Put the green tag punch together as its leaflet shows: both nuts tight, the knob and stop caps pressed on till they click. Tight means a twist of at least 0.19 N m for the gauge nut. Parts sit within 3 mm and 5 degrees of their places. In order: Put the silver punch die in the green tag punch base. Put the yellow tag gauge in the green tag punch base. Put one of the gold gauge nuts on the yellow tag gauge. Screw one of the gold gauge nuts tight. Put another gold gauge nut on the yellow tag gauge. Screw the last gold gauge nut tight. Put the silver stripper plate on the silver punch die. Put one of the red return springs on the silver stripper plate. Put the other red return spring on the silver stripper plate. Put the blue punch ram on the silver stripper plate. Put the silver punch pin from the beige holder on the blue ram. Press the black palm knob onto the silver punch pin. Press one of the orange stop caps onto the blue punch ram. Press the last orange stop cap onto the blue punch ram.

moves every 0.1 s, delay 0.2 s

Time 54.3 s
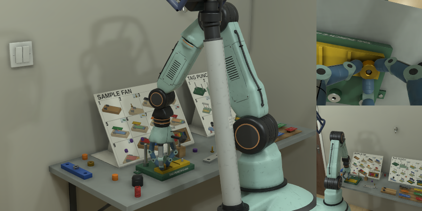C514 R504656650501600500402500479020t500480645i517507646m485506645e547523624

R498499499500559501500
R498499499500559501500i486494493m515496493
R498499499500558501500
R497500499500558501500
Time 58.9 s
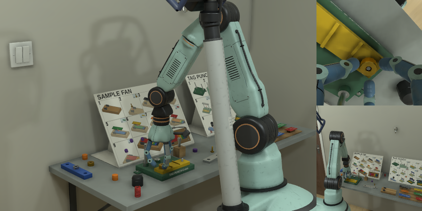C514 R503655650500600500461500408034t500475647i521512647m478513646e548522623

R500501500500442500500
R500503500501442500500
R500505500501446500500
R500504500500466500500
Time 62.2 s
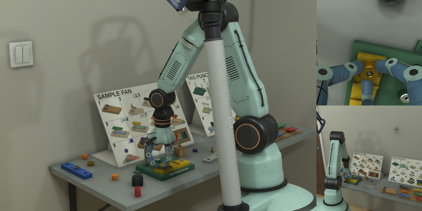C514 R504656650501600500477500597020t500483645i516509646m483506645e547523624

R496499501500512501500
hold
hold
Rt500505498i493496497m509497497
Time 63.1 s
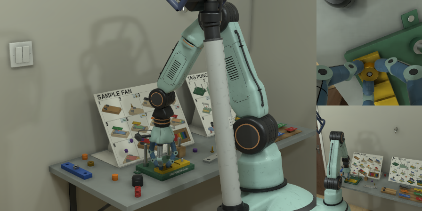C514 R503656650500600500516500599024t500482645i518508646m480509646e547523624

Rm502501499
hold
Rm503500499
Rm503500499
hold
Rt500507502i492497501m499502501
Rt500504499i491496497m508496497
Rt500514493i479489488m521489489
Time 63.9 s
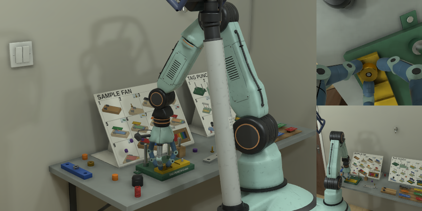C514 R503656650500600500515500599027t500480645i520510646m479511646e547523624

Rt500522485i472485477m532482478
R500500500500507500500t500518489i477488483m527485482
R500499500500519500500m528485482
R500499500500521500500t500517489i477490484
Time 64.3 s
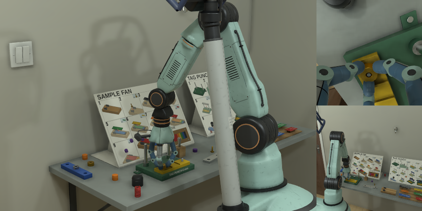C514 R503656650500600500517500599018t500484645i513506644m481510645e547523624

R499499500500512500500t500518489i475490483m527483481
Rm527482481
Rt500520488i472490480m529480478
Rt500522486i469488477m532479475
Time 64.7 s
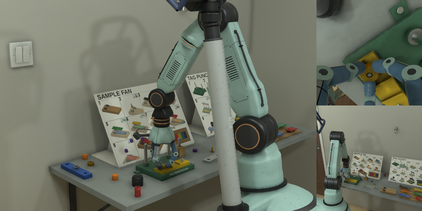C514 R503656650500600500539500592018t500485644i514505644m482511645e547523624

R499499500500506500500m532479474
R500499500500519500500
R500499500500521500500i469488477m532479474
R500499500500511500500
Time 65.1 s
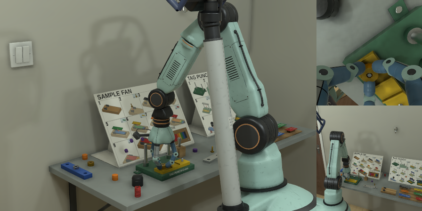C514 R503656650501600500545500589018t500485644i514505644m482511645e547523624

hold
hold
Ri469489477m532478474
hold
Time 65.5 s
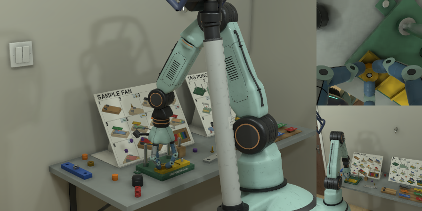C514 R503656650501600500558500581018t500485644i514505644m482511645e547523624

R500498499
Ri468490477
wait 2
R500498500500514501500
R500498499500525501500i468490477m532477473
R500498499500518500500
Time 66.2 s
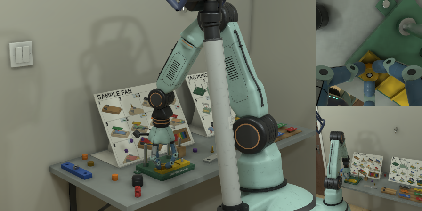C514 R503656650500600500564500577018t500485644i514506644m482511645e547523624

hold
hold
R500498499499514500500
R500498499499525500500i468491477
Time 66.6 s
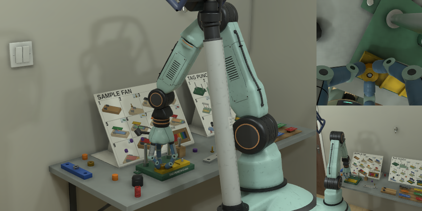C514 R503656650501600500575499566018t500485644i514506644m482511645e547523624

R500498499500518500500
hold
Ri467493477m531475472
hold
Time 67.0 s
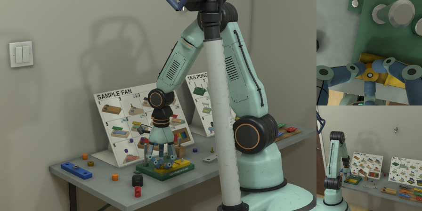C514 R503656650501600500589499546018t500486643i515505644m483511645e547523624

R500498499500503501500
R500498499500514501500
R500498499500523500500
R500498498500518500500i466494477m530474472
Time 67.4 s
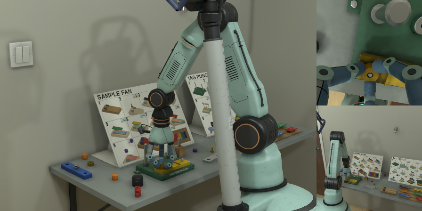C514 R503656650500600500592500539018t500486643i515505644m483511645e547523624

hold
hold
Ri464496477m530473472
R500498499500503500500
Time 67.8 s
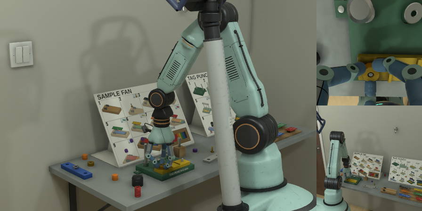C514 R503656650500600500597500525018t500486643i516504644m484512644e547523624

R500498499500514500500
R500498499500524500500t501520487i464497477m530472471
R500498499499518500500
Rt501520487i463498476
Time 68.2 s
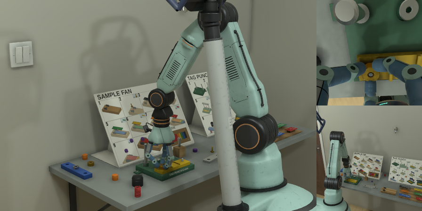C514 R503656650500600500600499507018t500486643i516504644m484512644e547523624

Rt501520487i462499476m529471470
R500498498500502500500
Rt501520487i462500476m528470470
Rt501520488i461501476
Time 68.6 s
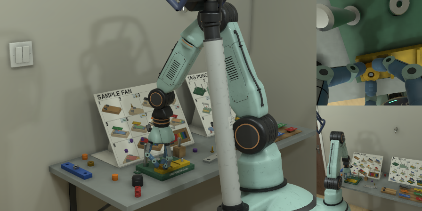C514 R503656650501600500600499502018t500486643i517504644m484512644e547523624

R500498499500503500500
R500498499500514500500t501520488i461501476m528469470
R500498499500524500500t501520488i461502476m527469471
R500498498500519500500t501520488
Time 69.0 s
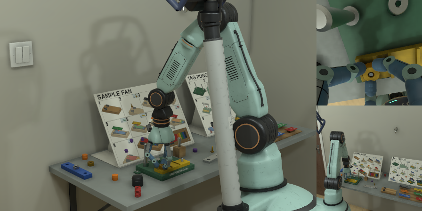C514 R503656650501600500600499494018t500486643i517504644m484512644e547523624

R500498498t501519488i460503475m530472469
R504499494499503500500t500514490i470484475m522501489
hold
Rt500512492
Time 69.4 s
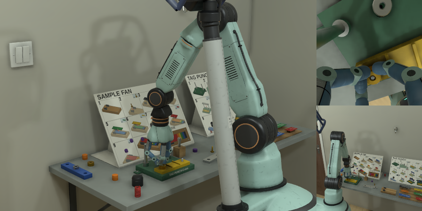C514 R502656652500600500598500478005t500494639i512506644m490492636e547523624

Rt500514492i474490479m523496487
R503498496t500507497i480495488m516499494
R504495496t500493504i497505500m501508504
R504493496t500484505i511513505m488515508
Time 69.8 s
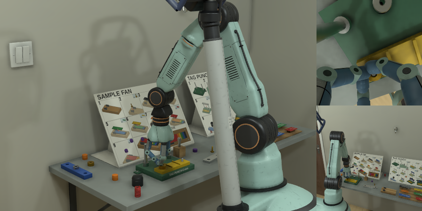C514 R502655651499600500597501477003t500493641i510495641m491494638e548522623

R503492498t500484505i513516506m486516508
R500495500i511513505m489514506
Rt500495501m495507502
Rt500497501
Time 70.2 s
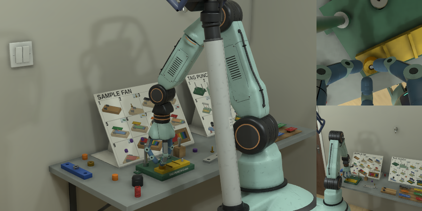C514 R503652650500600500597500477030t500477646i521509646m479509646e550521622

Rt500498500
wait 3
R500501501
hold
hold
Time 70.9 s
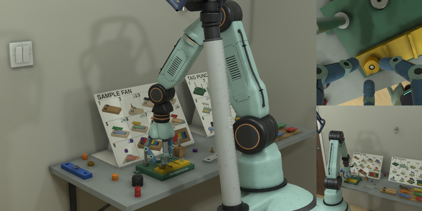C514 R503652650500600500597500477035t500475646i522513647m478512646e550521622

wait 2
R500500500500496500500
R500500500500476500500
R500500500501454500500
R500500500501444500500
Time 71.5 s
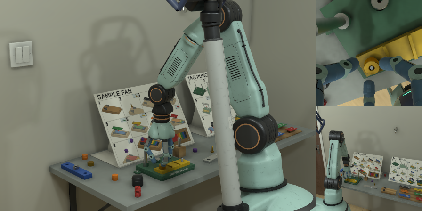C514 R503652650500600500599500484035t500475646i522513647m478512646e549521622

R500500500500441499500
R500500500500443499500
R500500500500443500500
R500500500500442500500
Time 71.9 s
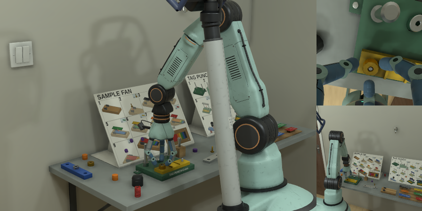C514 R503652650501600500578500563035t500475646i522513647m478512646e549522622

R500500500500441500500
R500500500500441500500
R500500500500442500500
R500500500500442500500
